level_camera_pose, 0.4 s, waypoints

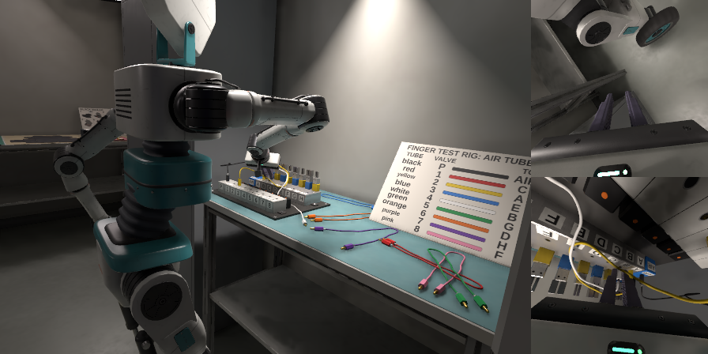R 30 279 1300, 21 59 78, -96 -1 27, 12. L -468 694 1182, 51 85 13, -84 52 -16, 30. Base. Camera 1207, 1 21 98, 100 -5 0
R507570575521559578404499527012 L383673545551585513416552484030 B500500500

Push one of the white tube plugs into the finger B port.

R507575575521561576404499527000 L383674545
